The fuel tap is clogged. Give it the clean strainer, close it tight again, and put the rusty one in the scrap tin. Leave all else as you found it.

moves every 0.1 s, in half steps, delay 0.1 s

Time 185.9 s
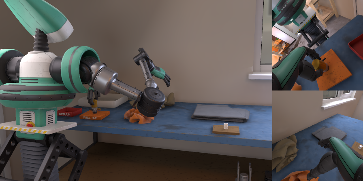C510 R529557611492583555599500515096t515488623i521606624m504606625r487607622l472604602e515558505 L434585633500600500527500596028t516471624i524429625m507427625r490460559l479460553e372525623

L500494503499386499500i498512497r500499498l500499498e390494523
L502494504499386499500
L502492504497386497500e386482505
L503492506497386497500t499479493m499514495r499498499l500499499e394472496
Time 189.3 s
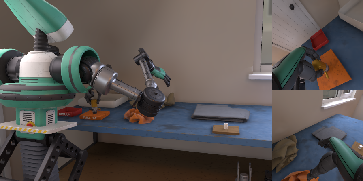C510 R529557611492583555599500515096t515488623i521606624m504606625r487607622l472604602e514558505 L435584633500600500595500470028t516473624i524430625m506429625r490457556l478458551e380511618

L499500499500514500500t500501500i500499500m500498500
L499500499501530499500t500501500i500498500m500498500
L499500499501550499500t499501500i500497500m500497500
L499498499501576499500t499507500i500495500m500496500r500501502l500501501e466466507
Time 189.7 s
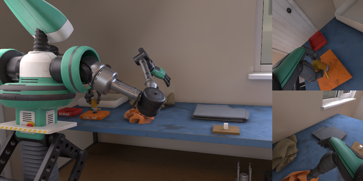C510 R529557611492583555599500515096t515488623i521606624m504606625r487607622l472604602e514558505 L435584633500600500591500460033t516476624i524429625m506427625r490457556l478458551e378510618

L499496499501598499500t499508500m500498500r500500504l501502505
L499496499503610497500t499505500i500499500r500501504l500501504e439456509
L499498499503612497500r500503504l501502504
L499496499504610498500r500502504l500501504
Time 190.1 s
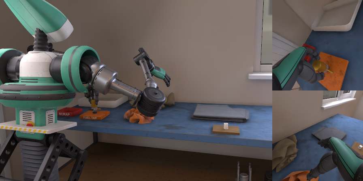C510 R529557610492583555599500515096t515488623i521606624m504606625r487607622l472604602e514558505 L435584633500600500548500412044t515483624i524424625m506424625r490458560l478460554e369503620

L500494500504610498500r500501505l501501504e408480510
L499496501503610497500i500500501l500499503
L497496500501610499500l500500502e404496503
L499496501503608497500r500500501l500500501
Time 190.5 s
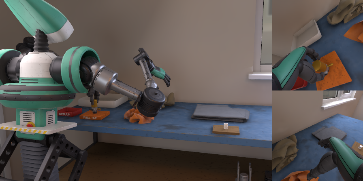C510 R529557611492583555599500515096t515488623i521606624m504606625r487607622l472604602e515559506 L435584633500600500470500405043t515483624i524425625m506424625r490460565l479461559e350499622

L499498501501604496500e432498493
L499500504501588496500
L500496506501568496500e483480489
L500496506501558499500
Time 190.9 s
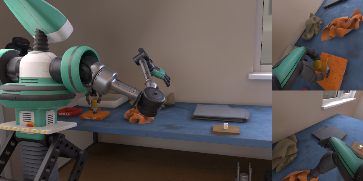C510 R529557611492583555599500515096t515488623i521606624m504606625r487607622l472604602e515559505 L434585632499600500414500450043t515483624i524425626m506424625r490460566l478461560e336498621

L502496507501556499500e479528508
L500498508501558499500
L497500509501560499500
L497500506501562499500
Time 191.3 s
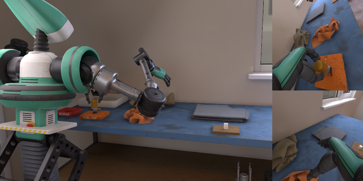C510 R529557610492583555599500515096t515488623i521606624m504606625r487607622l472604602e515559505 L434584633499600500401499490043t515483624i524425626m506424625r490460566l478461560e333503622

L497500503503572500500
L499502501503588500500e529562513
L501502501503600500500
L503502500503606500500
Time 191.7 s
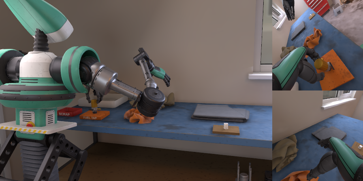C510 R529557611492583555599500514096t515488623i521606624m504606625r487607622l472604602e515558505 L434584633499600500409499542043t515483624i524425626m506424625r490460566l478461560e334518626

L501504499503610500500e599528506
L501504499503612500500
L501502499503612500500i500501499e613508488
L501502499503610500500
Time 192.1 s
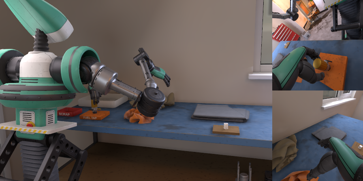C510 R529557611492583555599500514096t515488623i521606624m504606625r487607622l472604602e515559505 L434584633501600500465500594044t515483624i524424626m506424625r490460566l478461560e353525627

L501502499504610501500e605496473
L501502499506612503500
L500500500507602501500
L500500500504578501500e545486479
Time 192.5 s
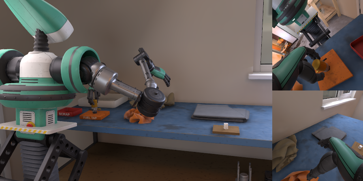C510 R529557611492583555599500514096t515488623i521606624m504606625r487607622l472604602e515559506 L435584633501600499543501590043t515483624i524425625m506424625r490460566l478461560e373525622

L499500501504550501500
hold
hold
L500500500501502501500
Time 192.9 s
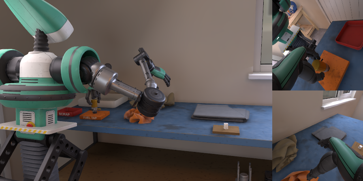C510 R529557610492583555599500514096t515488623i521606624m504606625r487607622l472604602e515559505 L435584633500600499574500567043t515483624i524425625m506424625r490460566l478461560e379523620

hold
hold
Lt500495500i500504500m500505500
hold
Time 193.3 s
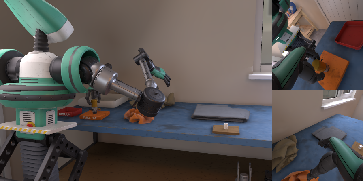C510 R529557611492583555599500515096t515488623i521606624m504606625r487607622l472604602e515559505 L435584633500600500575500566043t515483624i524425625m506424625r490460566l478461560e380523619

Lt500495500m500505500
Lt500496500i500504501m501500500
Lt500496500m500499500
Lt500496500i500499500
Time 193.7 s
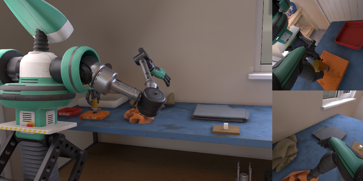C510 R529557611492583555599500515096t515488623i521606624m504606625r487607622l472604602e515559505 L435584633500600500575500566034t515477624i524429625m506428626r490460566l478461560e380523619

Lt500496500
Lt500498499i499505499m500502499
Lt501491498i499509499m500506498r500500498l501499498
Lt501484496i499512498m500510497r500500497
L500498500500490500500t502482495i499512497l501500497
L501498501500474500500m500509498r500500497l501500497
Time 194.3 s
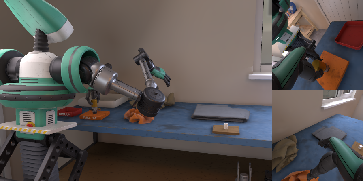C510 R529557611492583555599500515096t515488623i521606624m504606625r487607622l472604602e515559505 L435584633500600500575500566029t515474624i524431626m506429625r490460564l479460558e380523619

L500498503500448500500t502482494r500500497
L500498503499418499500t502481494i498513497m499510497r500500497l500500498e454506520
L500496503497396500500t503479493i498514496m499512496r500500497l500500498
L500494503497386500500t503477493i497516496m499513496l500500498e409500529
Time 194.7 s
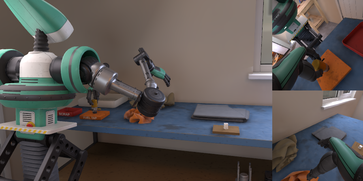C510 R529557610492583555599500515096t515488623i521606624m504606625r487607622l472604602e515559505 L434584633500600501548500588028t515472624i525430626m506428625r490460561l479460555e375525622

L502494504499384499500r500499497l500499498
L500494506499384499500l500499498e385492520
L500492506497386497500
L502492507497386497500e390478500
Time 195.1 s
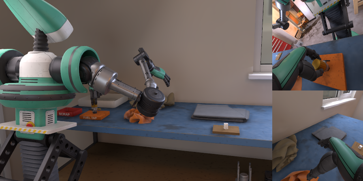C510 R529557610492583555599500515096t515488623i521606624m504606625r487607622l472604602e514559505 L434585633499600501469499595028t517471624i525429626m506428625r490459558l479460552e354525627

L502492507499386499500t500479493i497518495r500499499l500499499e402464493
L503490506500388497500e419446487
L504490507498398496500e444428483
L506490506498416496500t498478492m500511496r499499499e480420484
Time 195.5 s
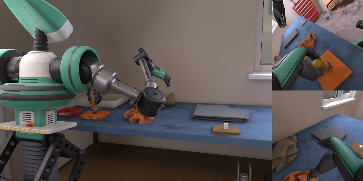C510 R529557610492583555599500515096t515488623i521606624m504606625r487607622l472604602e514558505 L434585632498600500410498544028t518472624i525429626m506430625r490458557l478459551e335518626

L506490506500432497500
L506490503500440497500t497476491i498516495
L504490501500442497500e528418477
L503490503499444499500t498474491i498514496m500508497r500499500e519452485
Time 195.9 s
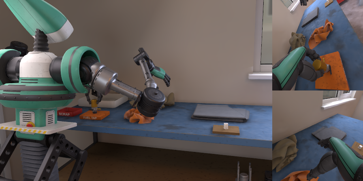C510 R529557610492583555599500515096t515488623i521606624m504606625r487607622l472604602e515559506 L434585632499600500400499497028t518474624i524431626m506431625r490458556l478458551e334502622

L503492503499444499500e504494498
L502492504500444500500e500514506
L502492504500434500500t503474491e513514507
L502494504499412501500e541504506
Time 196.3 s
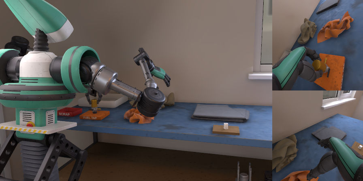C510 R529557610492583555599500515096t515488623i521606624m504606625r487607622l472604602e514559505 L434585632499600499412499453028t513474624i525432626m506430625r490457556l478458551e336498621

L502494504499394501500
L503496503500386503500e586496502
L500496503500386503500t504475492m500510497
L500496503500386503500e600506490
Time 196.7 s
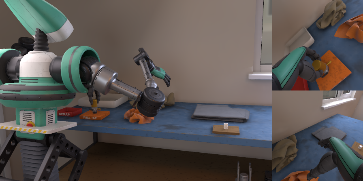C510 R529557610492583555599500514096t515488623i521606624m504606625r487607622l472604602e514558505 L435585632500600499464499407028t513474624i525433626m506430625r490457556l478458551e348499622

L500498503497386503500
L500498503497386503500e587524486
L499498501497386503500
L499500501497386503500
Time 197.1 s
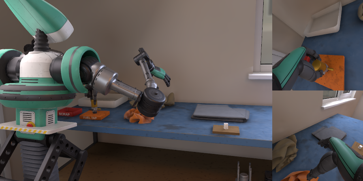C510 R529557611492583555599500514096t515488623i521606624m504606625r487607622l472604602e515559506 L435584633501600500543500410028t514474624i525433626m506430625r490457556l478458551e367502621

L499500501497398503500e552538489
L500500500497422503500
L499500499499450501500t505474492
L499500499499478499500
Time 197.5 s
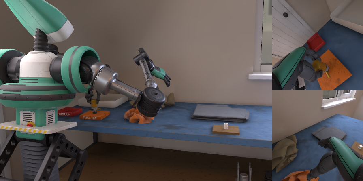C510 R529558611492583555599500514096t515488623i521606624m504606625r487607622l472604602e514559505 L435584633500600501592500460028t514474624i525433626m506430625r490457556l478458551e379509618

hold
hold
hold
Lt503479494i497512497m500507498
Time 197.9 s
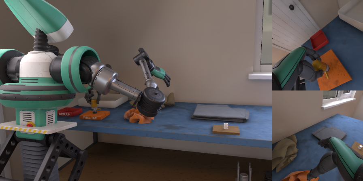C510 R529557611492583555599500515096t515488623i521606624m504606625r487607622l472604602e514559505 L435584633500600500595500469028t515474624i525432626m506430625r490457556l478458551e379511618

L500500500500502500500t501492498i499504499m500503499
L500500500500506500500t500501500i500499500m500499500
L500500500500512500500t500501500m500499500
L500500500501528499500t500502500i500499500m500498500
L500498497501550499500t500502500i500498500m500498500
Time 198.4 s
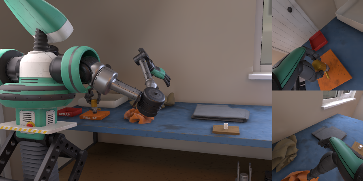C510 R529557610492583555599500515096t515488623i521606624m504606625r487607622l472604602e514559505 L435584633500600500594500465031t515476625i525430626m506429625r490457556l478458551e379510618

L500498497501576499500t500506500i500495500m500495500r500500501l500500501e466466507
L499498499501598499500t500506500i499493499m500493500r500502503l500501504
L499496499501608499500i499496500m500496500r500503504l500501503e437462512
L499494499503610497500m500501500r500503505l501502505
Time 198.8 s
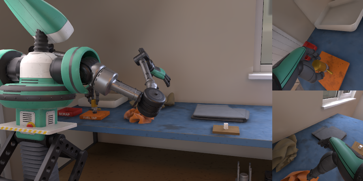C510 R529558611492583555599500515096t515488623i521606624m504606625r487607622l472604602e515559506 L435584633500600500556500417043t515482624i524424625m506422625r490458558l478459553e372505620

L499498499504610498500r500501506l500500503e418472511
L497498500503610497500i500501500l500500503e410478508
L499496501503610497500r500499503l500500502
L497496500503610497500t500499500r500500502e401496503
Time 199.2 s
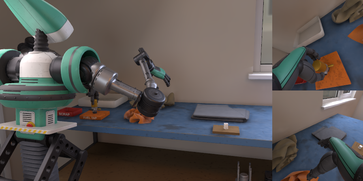C510 R529557611492583555599500515096t515488623i521606624m504606625r487607622l472604602e515559506 L435584633500600500480500402043t515483624i524424626m506425625r490460564l478460557e356499622

L497498500503608497500
L499498501503604497500r500500501l501500501e432498493
L499498504501588496500e461482488
L500496506500570497500l501501501
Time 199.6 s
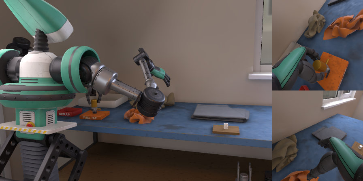C510 R529557611492583555599500515096t515488623i521606624m504606625r487607622l472604602e515559505 L434584632499600501417500444043t515482624i524424626m506425625r490460566l478460559e338498622

L502496507500558497500
L502498507503554497500e476538511
L499498510504556498500
L497500509503560500500
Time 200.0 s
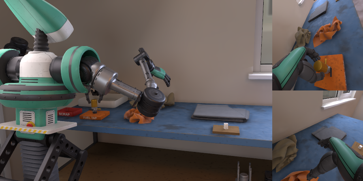C510 R529557610492583555599500514096t515488623i521606624m504606625r487607622l472604602e514559505 L434584632500600501401500484042t515482624i524424626m506425625r490460566l479461560e334499621

L497500506501564499500
L497502503500574500500
L499500501503588500500e533562515
L501502501503598500500
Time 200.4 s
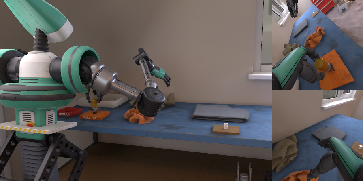C510 R529557611492583555599500514096t515488623i521606624m504606625r487607622l472604602e515559505 L434584633500600500406500534042t515482624i524424626m506425625r490460566l479461560e332515625

L503502500503606500500
L501504499503610500500e599530506
L501502499503612500500
L501502499503612500500e613506488
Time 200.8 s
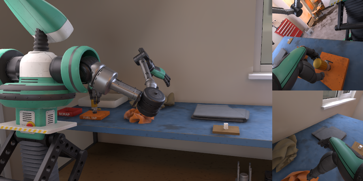C510 R529557611492583555599500514096t515488623i521606624m504606625r487607622l472604602e514558505 L434584633501600500456500590043t515482624i524424626m506425625r490460566l479461560e347524627

L501504499504612501500
L501504499504612501500
L501502499504612501500e594488468
L500500497504600501500
